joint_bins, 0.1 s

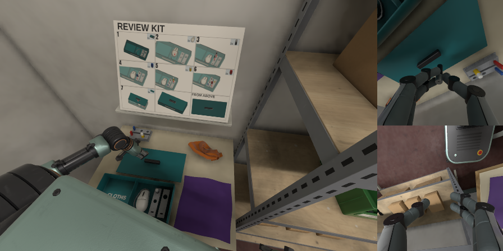R joints -46 5 135 0 -79 -84, 220 -259 880, 18 -5 -98, 4 100 -4, 39, tips 0 -29 146, 12 27 147, -12 27 147. L joints -24 53 116 41 -64 -94, 395 396 919, 33 -3 -94, 42 90 12, 4, tips 0 12 145, 12 -8 146, -12 -11 147. Torso joints 839. Base. Head 22 50. Camera 122 30 1596, 60 24 -77, 37 -93 0

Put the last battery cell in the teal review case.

128 128 128 128 128 128 79 128 128 128 128 128 128 128 128 128 120 128 139 126 124 118 1 128 128 128 128 128 128 128 128 128 128 128 128 128 128 128
